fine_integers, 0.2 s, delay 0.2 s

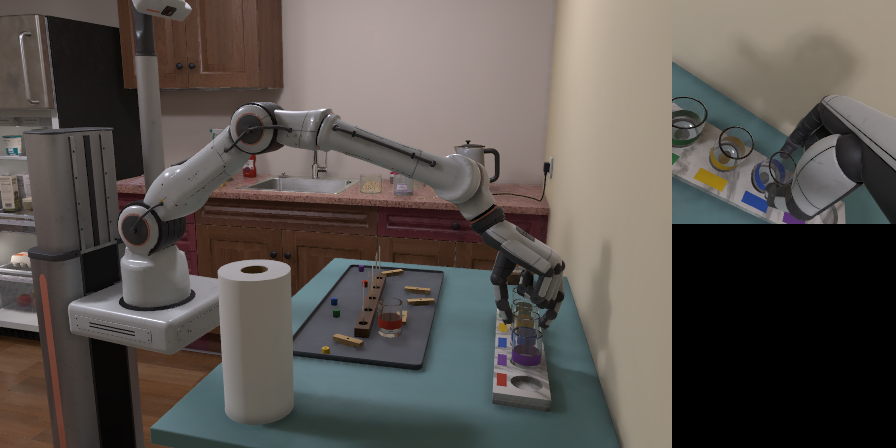R 873 87 79, 0 0 -100, 100 8 0, 26, tips 21 34 176, 21 98 178, 9 64 89, -14 60 80, -31 60 72. Base. Camera 938 -971 486, -39 89 -22, 92 40 0
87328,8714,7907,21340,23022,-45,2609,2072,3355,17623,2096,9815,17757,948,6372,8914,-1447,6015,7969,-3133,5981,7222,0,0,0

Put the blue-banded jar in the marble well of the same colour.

87302,8773,7575,21342,23007,-21,2867,2039,3127,17624,2069,10028,17765,951,6374,8905,-1432,5969,8016,-3056,5937,7252,-13,12,0
